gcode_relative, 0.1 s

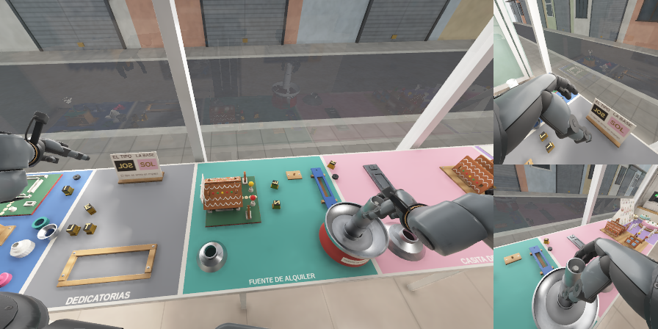R 470 -318 238, 31 30 -90, 71 -71 1, 58, tips 17 9 124, 27 83 125, 6 84 125, -13 40 66. L 501 581 328, 56 -16 -81, -26 -96 0, 80, tips 17 2 124, 28 -95 125, 6 -95 124, -13 -40 67. Base. Camera 130 9 729, 69 8 -72, 11 -99 0

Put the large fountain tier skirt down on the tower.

T1 G91 G1 X-2.0 Y-1.7 Z5.5 A0.0 B0.0 C0.0 S58.4
T2 G91 G1 X0.0 Y0.0 Z0.0 A0.0 B0.0 C0.0 S80.3
